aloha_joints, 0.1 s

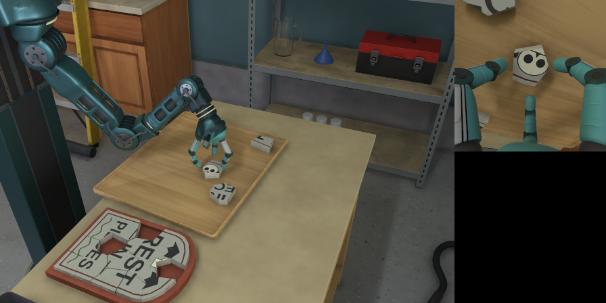R joints -24 28 106 -22 -100 -155, 517 154 56, 0 0 -100, -98 19 0, 72, tips 0 -45 153, 39 22 152, -38 22 152. Torso joints 597. Base. Camera 1062 -829 899, -36 72 -59, 90 44 -2
[-0.426, 0.496, 1.852, -0.385, -1.738, -2.711, 0.49, 0.000, -0.045, 0.153, 0.039, 0.022, 0.152, -0.038, 0.022, 0.152, 0.597, 0.000, 0.000, 0.000]

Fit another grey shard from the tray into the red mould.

[-0.425, 0.470, 1.837, -0.382, -1.691, -2.693, 0.49, 0.000, -0.044, 0.153, 0.038, 0.022, 0.152, -0.039, 0.023, 0.152, 0.597, 0.000, 0.000, 0.000]
